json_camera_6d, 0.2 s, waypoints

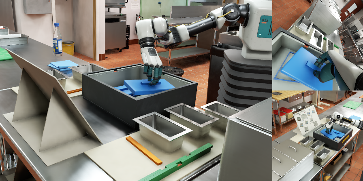R 65 -40 1142, -15 91 39, 42 41 -81, 12, tips 14 34 124, 22 61 125, 6 61 125, -10 43 56, -22 41 51. Base. Camera 1395, 4 -94 -35
{"arm": {"position": [0.065, -0.040, 1.142], "rotation": [0.895, -0.041, 0.444, 0.421, 0.412, -0.809], "gripper": 0.012, "thumb": [0.014, 0.034, 0.124], "index": [0.022, 0.061, 0.125], "middle": [0.006, 0.061, 0.125], "ring": [-0.010, 0.043, 0.056], "little": [-0.022, 0.041, 0.051]}, "base": [0.000, 0.000, 0.000]}

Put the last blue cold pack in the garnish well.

{"arm": {"position": [0.070, -0.001, 1.157], "rotation": [0.821, -0.087, 0.565, 0.548, 0.398, -0.735], "gripper": 0.000, "thumb": [0.017, 0.065, 0.109], "index": [0.020, 0.044, 0.119], "middle": [0.005, 0.044, 0.116], "ring": [-0.010, 0.042, 0.056], "little": [-0.021, 0.041, 0.051]}, "base": [0.000, 0.000, 0.001]}
